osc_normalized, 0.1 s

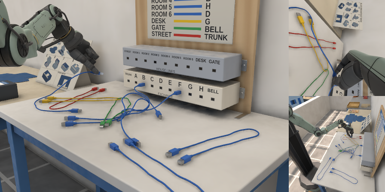R 583 469 142, 49 -44 -75, 51 85 -17, 1, tips 18 42 148, 21 70 150, 8 54 76, -13 51 68. Base. Camera 96 -609 366, 53 80 -27, 83 -56 -2

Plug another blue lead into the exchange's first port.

[0.108, -0.009, 0.062, 0.018, 0.053, 0.141, 1.00, 0.000, 0.000, 0.000, 0.000, 0.000, 0.000, 0.000, 0.000, 0.000, 0.000, 0.000, 0.000, 0.000, 0.000, 0.000]
